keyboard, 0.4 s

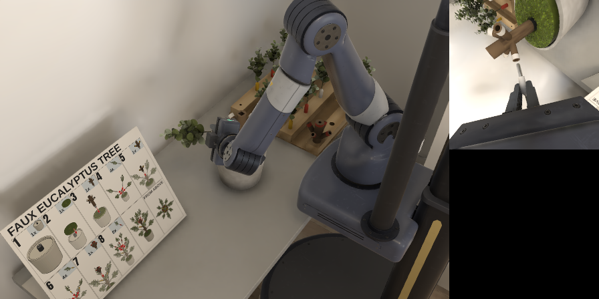R -33 929 998, -30 43 85, -17 85 -50, 11. Base. Camera 1173, 0 71 71, 100 1 0

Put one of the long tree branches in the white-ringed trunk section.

> d4 f3 w4 x11
